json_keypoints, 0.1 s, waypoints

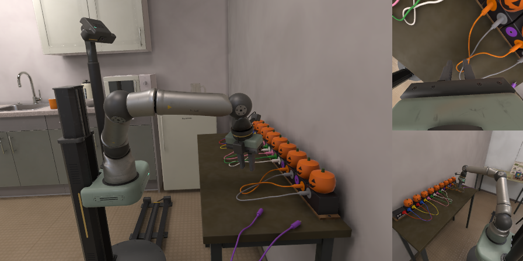R 569 -270 83, 16 20 -97, 78 -63 0, 25. Base. Camera 402 -1018 418, 0 97 -26, 100 -1 -5
{"arm": {"points": [549.7, -294.5, 198.4, 551.8, -255.9, 82.5, 586.9, -284.5, 82.5]}, "base": [0.0, 0.0, 0.000]}

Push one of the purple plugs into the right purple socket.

{"arm": {"points": [540.8, -309.3, 198.3, 540.8, -270.8, 82.4, 577.4, -297.5, 82.4]}, "base": [0.0, 0.1, -0.001]}
